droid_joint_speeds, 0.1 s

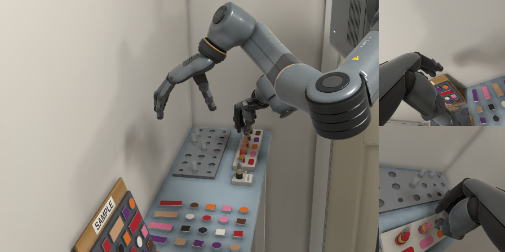R joints -34 18 -22 116 -37 -77 94, 316 -341 98, 3 -7 -100, 40 -91 8, 10, tips 15 36 122, 25 61 125, 6 64 124, -14 43 57. L joints 49 54 -58 131 34 -90 79, 514 75 364, 0 0 -100, -100 0 0, 96, tips 17 13 122, 29 -106 123, 6 -107 125, -18 -107 121. Torso joints 913. Base. Camera 552 1168 821, -4 -91 -42, -100 6 -4

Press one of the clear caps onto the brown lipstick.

[0.00, 0.00, 0.00, -0.03, 0.00, 0.02, 0.01, 1.00, 0.000, 0.000, 0.000, 0.000, 0.000, 0.000, 0.000, 0.000, 0.000, 0.000, 0.000, 0.000, 0.00, 0.00, 0.00, 0.00, 0.00, 0.00, 0.00, 0.00, 0.000, 0.000, 0.000, 0.000, 0.000, 0.000, 0.000, 0.000, 0.000, 0.000, 0.000, 0.000, 0.000, 0.000, 0.000, 0.00]
